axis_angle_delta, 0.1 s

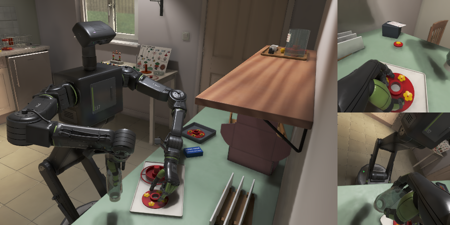R 405 -285 156, 0 -1 -100, -82 57 -1, 47, tips 15 17 124, 21 79 126, 5 80 126, -12 72 122, -27 74 109. L 496 -143 29, -32 -55 -77, -86 51 0, 36, tips 15 -12 124, 15 -82 126, 6 -43 74, -10 -40 66, -21 -39 60. Base. Camera 945 -851 741, -46 80 -39, 86 51 4

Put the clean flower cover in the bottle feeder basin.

right position: 0.0 0.0 0.0; gripper: 3.2; thumb: 0.2 4.0 -1.4; index: -0.1 -2.5 -0.5; middle: 0.1 -1.8 -0.5; ring: 0.1 0.0 0.0; little: 0.0 0.0 0.0
left position: -0.1 0.0 -0.7; rotation: 0.26 0.96 -0.09 0.1; gripper: 3.6; thumb: 0.0 0.0 0.0; index: 0.0 -0.1 0.0; middle: 0.0 0.0 -0.1; ring: 0.0 0.0 -0.1; little: -0.1 0.0 0.0
base: 0.0 0.0 0.0
